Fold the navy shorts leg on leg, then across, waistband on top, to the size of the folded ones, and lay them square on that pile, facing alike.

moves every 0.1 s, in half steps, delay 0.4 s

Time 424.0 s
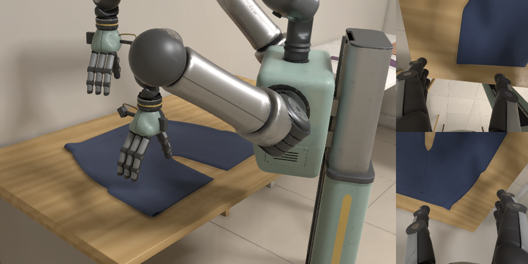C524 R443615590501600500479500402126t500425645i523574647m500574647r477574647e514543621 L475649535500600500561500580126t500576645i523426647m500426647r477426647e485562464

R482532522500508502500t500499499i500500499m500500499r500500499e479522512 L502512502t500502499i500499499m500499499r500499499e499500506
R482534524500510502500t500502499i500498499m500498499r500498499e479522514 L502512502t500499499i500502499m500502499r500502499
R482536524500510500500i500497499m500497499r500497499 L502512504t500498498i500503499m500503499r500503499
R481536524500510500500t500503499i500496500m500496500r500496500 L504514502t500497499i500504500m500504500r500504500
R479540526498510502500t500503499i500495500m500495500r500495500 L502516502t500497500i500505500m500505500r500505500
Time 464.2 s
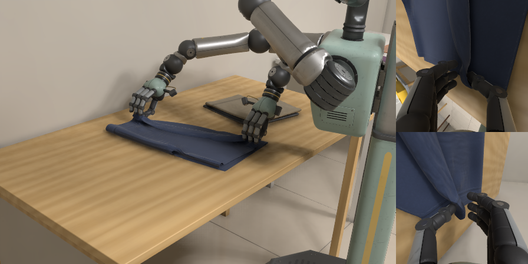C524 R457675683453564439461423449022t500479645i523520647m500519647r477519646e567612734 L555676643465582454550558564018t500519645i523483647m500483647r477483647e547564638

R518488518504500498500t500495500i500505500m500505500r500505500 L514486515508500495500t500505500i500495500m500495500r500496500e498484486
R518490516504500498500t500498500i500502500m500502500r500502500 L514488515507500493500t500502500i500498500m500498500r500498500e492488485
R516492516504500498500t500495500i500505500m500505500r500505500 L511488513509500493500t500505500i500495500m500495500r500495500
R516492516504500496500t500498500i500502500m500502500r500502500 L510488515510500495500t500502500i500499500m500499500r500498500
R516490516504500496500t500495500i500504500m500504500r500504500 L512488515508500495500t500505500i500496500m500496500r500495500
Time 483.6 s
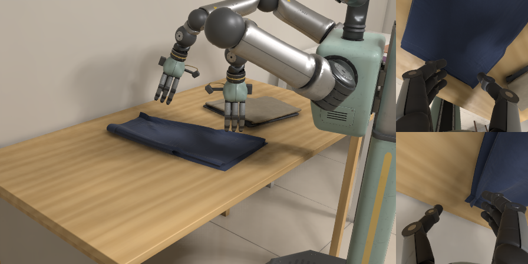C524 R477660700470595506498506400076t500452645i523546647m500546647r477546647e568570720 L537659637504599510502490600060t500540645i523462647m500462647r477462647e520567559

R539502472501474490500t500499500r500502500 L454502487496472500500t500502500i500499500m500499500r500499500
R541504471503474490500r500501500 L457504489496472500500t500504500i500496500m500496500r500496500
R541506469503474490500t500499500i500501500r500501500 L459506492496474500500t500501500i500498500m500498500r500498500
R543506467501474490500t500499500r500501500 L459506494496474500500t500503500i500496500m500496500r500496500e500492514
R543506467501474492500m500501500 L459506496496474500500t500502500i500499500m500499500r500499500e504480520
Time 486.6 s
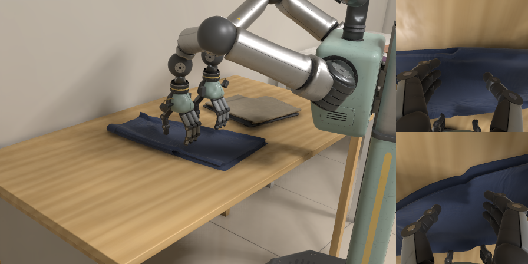C524 R519671666502600499580498440082t500449645i523550647m500549647r477550647e569562711 L492671630502600499420502560083t500552645i523451647m500451647r477450647e516574566

R502518502 L502518502
R500516502 L502516502
R500514502 L502514502500498500500
R502510502 L502510500
R502504502 L502506500t500499500
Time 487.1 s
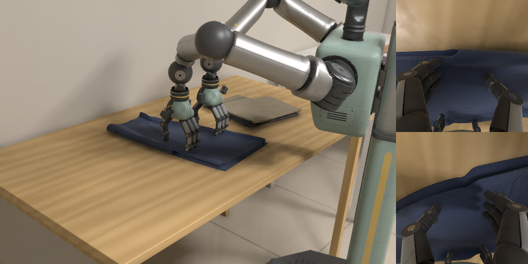C524 R518677666502600499581498441082t500449645i523550647m500549647r477550647e567566711 L492677630501600499419502559083t500552645i523451647m500451647r477450647e514577567

Li500501500
hold
Rm500500499
Rt500502500i500498500r500498500 Lt500498500i500502500m500502500r500502500
Rt500503500i500499500r500499500 Lt500497500
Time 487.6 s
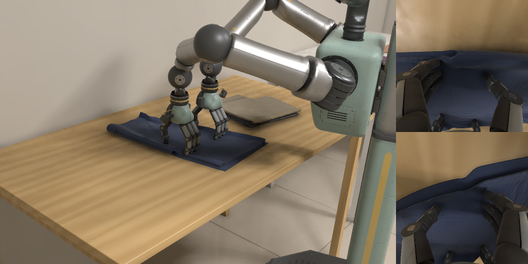C524 R518680667502600499581498441083t500449645i523550647m500549647r477550647e566568711 L492680631501600499419502558083t500552645i523450647m500451647r477450647e514579567

Rt500509500i500496500m500496500r500495500 Lt500490500i500505500m500505500r500505500
R502502502498500498500t500518499i500491500m500492501r500491500 Lt500481499i500510500m500510500r500510500
Rt500527497i500486500m500487500r500486500 L502504500498500498500t500472497i500515500m500515500r500515500
Rt500529494i500484499m500485499r500485499 Lt500471494i500516499m500516499r500516499
Rt500524494i500484498m500484498r500484498 Lt500476494i500517498m500516498r500516498
R502502500t500514497i500487499m500487499r500487499 Lt500486497i500514499m500514499r500514499
Rt500504500i500492500m500492500r500493500 Lt500496500i500508500m500508500r500508500
Rt500491503i500502501m500502501r500503501 Lt500509503i500497501m500497501r500498501
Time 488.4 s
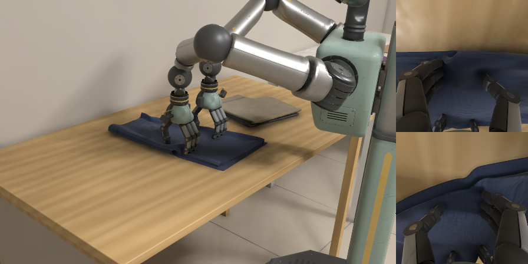C524 R518680667502600498581497441065t500461645i523543647m500544647r477543647e566568711 L492680631502600499419502558064t500539645i523457646m500458647r477457647e513579568

Rt500479504i500511501m500511501r500512501 Lt500521504i500488501m500488501r500488501
Rt500476504i500514501m500513501r500514501 Lt500523503i500486501m500485501r500486501
Rt500477502i500514500m500513500r500514500 Lt500523502i500486501m500485501r500485501
Rt500481501i500511500m500510500r500511500 Lt500519500i500489500m500488500r500488500
Rt500484500i500508500m500507500r500508500 Lt500515500i500492500m500491500r500491500
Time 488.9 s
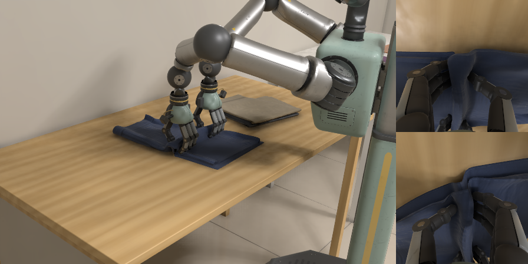C524 R518681667503600498581497441031t500480641i523529646m500529646r477528646e566568711 L492680631503600498419503558030t500520641i523472646m500472646r477472646e513579568

Rt500488500m500505500 Lt500511500
Rt500501500i500499500m500499500r500499500 Lt500500501i500499500m500499500r500499500
Rt500514499i500493500m500493500r500493500 Lt500488500i500506500m500506500r500506500
Rt500526496i500487499m500487499r500487499 Lt500476498i500512500m500512500r500512500
Rt500535492i500482498m500482498r500482498 Lt500466494i500518499m500518499r500518499
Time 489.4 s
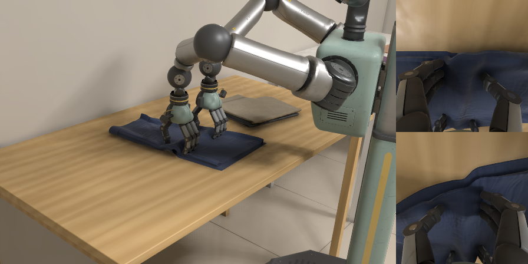C524 R518680667502600498581497441070t500456645i523543646m500543646r477544646e566568711 L492680631502600498419503558070t500544644i523456646m500457646r477457646e513579568

Rt500530493i500483498m500483498r500483498 Lt500468492i500518498m500518498r500518498
Rt500519496i500486499m500486499r500486499 Lt500478494i500516498m500516498r500516498
Rt500506501i500491500 Lt500491498i500511499m500511499r500511499
Rt500498502i500496500m500496500r500496500 Lt500499501i500506500m500505500r500505500
Rt500488504i500504501m500504501r500505501 Lt500511504i500497501m500497501r500497501
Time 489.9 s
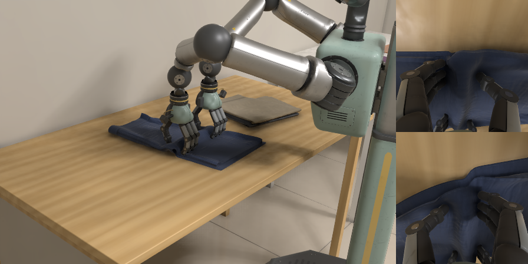C524 R518681667502600498581497441048t500470643i523536646m500535646r477535646e566568711 L492680631502600498419503558052t500532644i523462646m500463646r477463646e513579568

Rt500479505i500511502m500512502r500512502 Lt500521506i500489502m500489502r500489502
Rt500477504i500513502m500513502r500514502 Lt500523505i500487502m500487502r500487502
Rt500479503i500513501m500513501r500513501 Lt500522503i500487501m500486501r500486501
Rt500482501i500510500m500510500r500510500 Lt500518501i500489501m500488501r500489501
Rt500486501i500508500m500507500r500507500 Lt500515500i500491500m500491500r500491500
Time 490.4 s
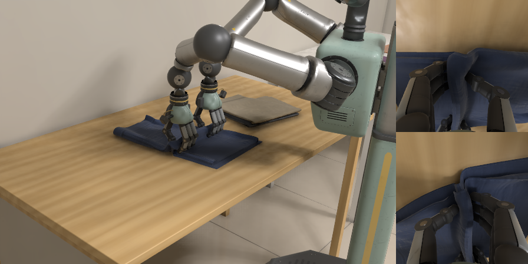C524 R518681667503600498581497441022t500484641i523524645m500523645r477523645e566568711 L492680631502600498419503558021t500515640i523477645m500477645r477476645e513579568

Rt500489500m500505500 Lt500511500
Rt500498500i500501500m500501500r500501500 Lt500499500i500501500m500500499r500499500
Rt500511499i500494500m500495500r500495500 Lt500487499i500507500m500507500r500507500
Rt500524496i500488499m500488499r500488499 Lt500474496i500514499m500513499r500514499
Rt500534492i500483498m500483498r500483498 Lt500466491i500518497m500518498r500519497
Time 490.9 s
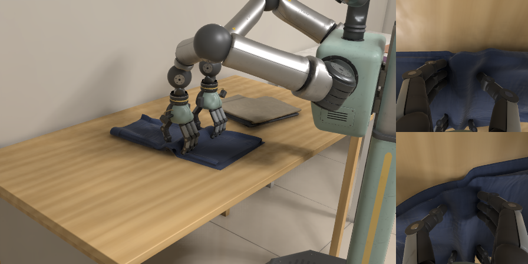C524 R518680667502600498581497441061t500460645i523539646m500539646r477539646e566568711 L492680631502600498419503558061t500540645i523461647m500461647r477462647e513579568

Rt500531491i500483497m500483497r500483497 Lt500471491i500517497m500517497r500517497
Rt500520494i500486498m500486498r500486498 Lt500482495i500513498m500513498r500513498
Rt500508498i500492499m500492499r500493499 Lt500494499i500506500m500506500r500507500
Rt500493504i500501501m500501501r500502501 Lt500508504i500498501m500498501r500498501
Rt500480507i500509502m500509502r500510502 Lt500520506i500491502m500491502r500491502
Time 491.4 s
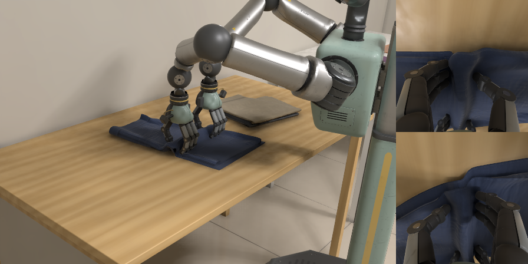C524 R518681667502600498581497441041t500473643i523531646m500532646r477531646e566568711 L492680631502600498419503558037t500525642i523470646m500470646r477470646e513579568

Rt500477506i500512502m500511502r500511502 Lt500522506i500489502m500489502r500489502
Rt500480505i500512502m500511502r500510502 Lt500521505i500489502m500489502r500488502
Rt500485503i500509502m500509502r500508502 Lt500518503i500490502m500490502r500490502
Rt500488502i500507501r500506501 Lt500514502i500492501m500492501r500492501
Rt500490501m500504501 Lt500511501r500494501
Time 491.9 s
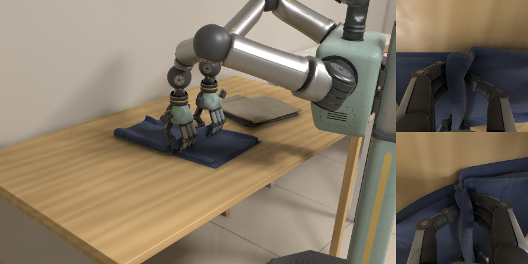C524 R518681667503600498581497441020t500485641i523522645m500522645r477522645e566568711 L492681631502600498419503558020t500515640i523478645m500478645r477478645e513579568

Rt500499500i500500499m500500499r500499500 Lt500500501i500501500m500501500r500500501
Rt500508499i500496499m500496499r500496499 Lt500489498i500506499m500506499r500506499
Rt500516497i500491499m500492499r500491499 Lt500477495i500512498m500512498r500512498
Rt500524494i500488498m500488498r500488498 Lt500469489i500517496m500517496r500517496
Rt500526491i500486497m500486497r500486497 Lt500473491i500515497m500515497r500515497
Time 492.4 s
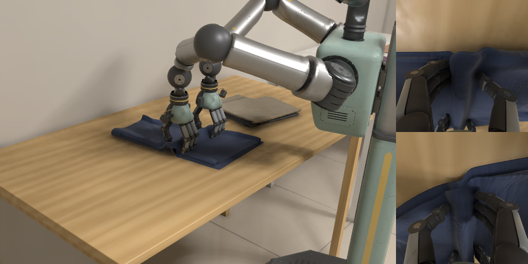C524 R518680667502600498581497441050t500465645i523534647m500534647r477533647e566568711 L492680631502600498419503558052t500536645i523466647m500466647r477466647e513579568

Rt500518494i500489498m500488498r500489498 Lt500485495i500511498r500511498
Rt500506499i500493500m500493499r500494499 Lt500498501i500505500m500505500r500505500
Rt500498503i500497501m500497501r500498501 Lt500504504i500502501m500502501r500502501
Rt500495504i500499501m500499501 Lt500506505i500500502m500501502r500500502
Rt500495503i500500501m500500501r500500501 Lt500506504
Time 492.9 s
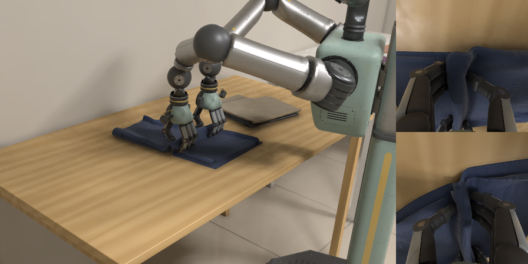C524 R518681667503600498581497441028t500480642i523526645m500526646r477525646e566568711 L492681631502600498419503558020t500516640i523478644m500478644r477477645e513579568

Rt500496503 Lt500505503
Rt500496502r500501501
hold
Ri500501501m500500501 Lt500503502
Rt500500501i500500501r500499501 Lt500501501
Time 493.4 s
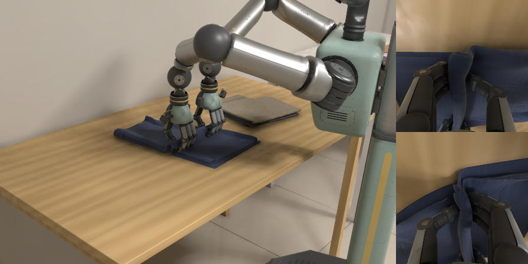C524 R518681667503600498581497441014t500487642i523518645m500518645r477518645e566568711 L492680631502600498419503558014t500513642i523483645m500482645r477483645e513579568

Rt500506498i500496499m500496499r500496499 Lt500495498i500504499m500504499r500503499
Rt500514495i500492498m500492498r500492498 Lt500488495i500507498m500508498r500507498
Rt500515494i500491497m500491497r500491497 Lt500487495i500508498r500508498
Rt500516493i500490497m500490497r500490497 Lt500486494i500509498m500509498r500509498
Rt500519490i500488496m500487496r500488496 Lt500480490i500512496m500513496r500512496
Rt500519489m500486495r500488496 Lt500480489i500513496m500515495r500512496
Rt500520489i500489496 Lt500480489i500513495r500512496
Ri500489496m500485495r500489496 Lm500515495r500512496
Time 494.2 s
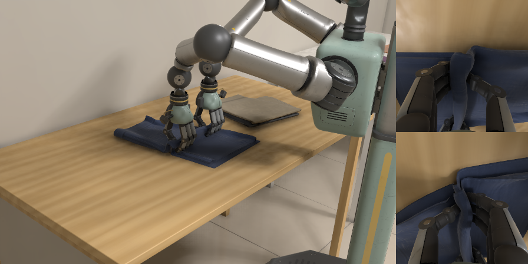C524 R518681667503600498581497441008t500489642i523515645m500516645r477514645e566568711 L492680631502600498419503558010t500512642i523485645m500484645r477485645e513579568

hold
Li500513495
Rr500489496 Lm500515494
Rt500521488i500489496 Lt500480489
hold
Lr500512495
Rr500488495
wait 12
R502494502 L502496500
R504484502502500502500 L502486500500500502500
R504478502 L502480500502500504500m500516494
R504474502502500504500m500484494e510480495 L502474498502500504500
R504470502 L502468498502500504500
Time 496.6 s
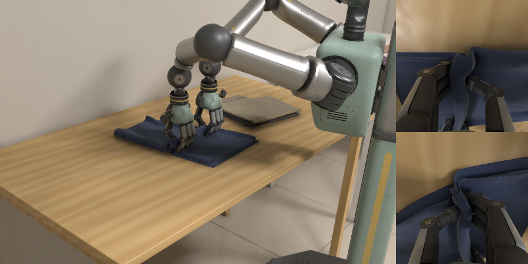C524 R518680667503600498581497441005t500492642i523511645m500515646r477511645e566568711 L492680631503600498419503558005t500508641i523488645m500485646r477489645e513579568

R504468502502500504500 L502466500502500504500
R504466502502500504500 L502466500e508480497
R502464502502500504500i500490496 L502464500502500504500e510478497
R502464502502500504500 L504462500
R504462502502500504500 L504460500502500504500
